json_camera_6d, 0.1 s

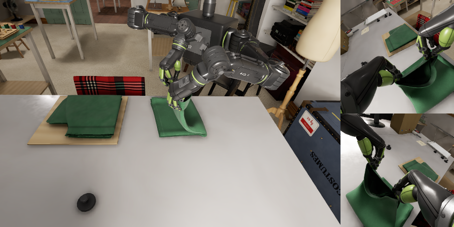R 15 -126 802, 15 86 49, -83 38 -41, 0, tips 10 45 122, 22 51 126, 4 62 124, -12 58 120, -27 52 109. L 38 -45 712, 6 56 82, 100 -7 -3, 0, tips 11 -48 124, 22 -53 126, 4 -60 125, -12 -58 120, -27 -51 110. Base. Camera 618, 3 -75 -66
{"right": {"position": [0.015, -0.126, 0.802], "rotation": [0.537, 0.349, -0.768, -0.830, 0.383, -0.406], "gripper": 0.000, "thumb": [0.010, 0.045, 0.122], "index": [0.022, 0.051, 0.126], "middle": [0.004, 0.062, 0.124], "ring": [-0.012, 0.058, 0.120], "little": [-0.027, 0.052, 0.109]}, "left": {"position": [0.038, -0.045, 0.712], "rotation": [-0.041, -0.824, 0.565, 0.997, -0.070, -0.030], "gripper": 0.000, "thumb": [0.011, -0.048, 0.124], "index": [0.022, -0.053, 0.126], "middle": [0.004, -0.060, 0.125], "ring": [-0.012, -0.058, 0.120], "little": [-0.027, -0.051, 0.110]}, "base": [0.000, 0.000, 0.000]}

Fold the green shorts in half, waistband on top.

{"right": {"position": [0.018, -0.129, 0.802], "rotation": [0.538, 0.350, -0.767, -0.830, 0.380, -0.409], "gripper": 0.000, "thumb": [0.020, 0.073, 0.106], "index": [0.018, 0.028, 0.115], "middle": [0.005, 0.056, 0.121], "ring": [-0.012, 0.058, 0.120], "little": [-0.027, 0.052, 0.109]}, "left": {"position": [0.042, -0.047, 0.711], "rotation": [-0.041, -0.823, 0.567, 0.997, -0.068, -0.027], "gripper": 0.000, "thumb": [0.020, -0.083, 0.104], "index": [0.018, -0.029, 0.115], "middle": [0.004, -0.051, 0.120], "ring": [-0.013, -0.058, 0.120], "little": [-0.027, -0.051, 0.110]}, "base": [0.001, -0.001, 0.001]}
